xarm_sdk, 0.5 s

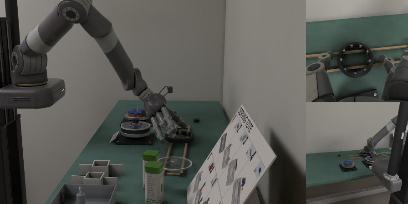R 667 -57 55, 69 -18 -70, -25 -97 1, 137, tips 0 -81 176, 30 125 157, 0 79 178, -30 125 157. Base. Camera 640 -1629 519, -5 97 -22, 100 5 0
arm.set_servo_cartesian([667.2, -56.6, 54.9, 179.0, -45.2, -13.5])
arm.set_gripper_position(763)
arm.move_thumb(0.0, -81.2, 176.1)
arm.move_index(30.3, 124.7, 157.0)
arm.move_middle(0.0, 78.8, 178.1)
arm.move_ring(-30.3, 124.7, 156.9)
base.move(0.0, 0.0, 0.0)

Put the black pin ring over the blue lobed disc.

arm.set_servo_cartesian([667.2, -55.8, 33.1, 178.6, -45.1, -13.3])
arm.set_gripper_position(761)
arm.move_thumb(0.0, -80.8, 176.2)
arm.move_index(30.3, 124.2, 157.7)
arm.move_middle(0.0, 78.5, 178.0)
arm.move_ring(-30.3, 124.7, 157.0)
base.move(-0.2, 0.0, 0.0)
